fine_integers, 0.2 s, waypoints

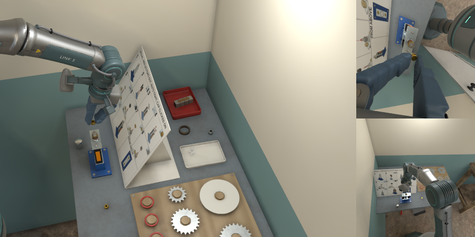R 414 336 212, -32 -2 -95, -87 -38 30, 12. Base. Camera 767 -478 1145, -6 68 -73, 99 13 4
41438,33622,21199,24301,-16185,-3908,1165,0,0,0

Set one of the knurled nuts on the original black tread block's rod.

40832,35052,18212,24299,-16203,-4023,1122,-1,-1,1
